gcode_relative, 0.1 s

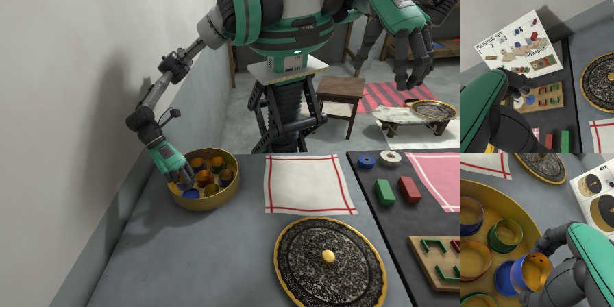R 309 -520 86, -1 0 -100, 88 48 0, 47, tips 14 14 124, 24 76 126, 7 76 125, -10 42 56, -22 42 51. L 491 -74 385, 0 0 -100, -100 0 0, 96, tips 15 12 123, 21 -106 124, 4 -106 125, -13 -107 122, -28 -104 102. Base. Camera 838 -465 586, -75 15 -64, 29 95 -12

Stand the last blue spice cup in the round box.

T1 G91 G1 X0.4 Y0.5 Z-14.2 A0.0 B0.0 C0.0 S32.1
